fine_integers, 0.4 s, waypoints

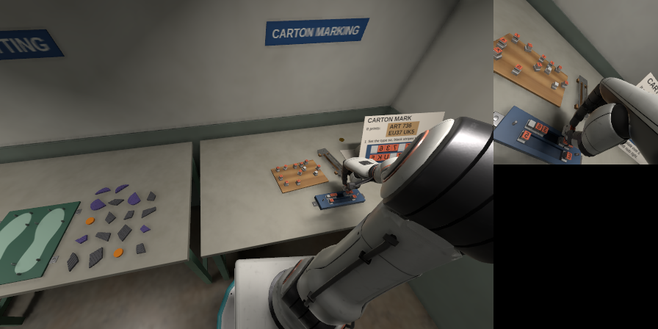R 457 -317 94, 5 -17 -98, 100 2 4, 0, tips 21 51 176, 23 80 178, 10 64 89, -14 61 79, -31 59 72. Base. Camera 19 151 729, 67 -3 -74, -5 -100 0
45669,-31724,9436,20955,21309,-1317,0,2120,5103,17622,2314,8037,17781,956,6411,8928,-1399,6110,7932,-3119,5939,7243,0,0,0

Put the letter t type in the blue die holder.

44977,-32405,8348,20619,21765,-1365,0,2196,5987,17380,2409,7200,17513,949,6380,8911,-1417,6149,7892,-3032,5850,7284,-2,-3,0
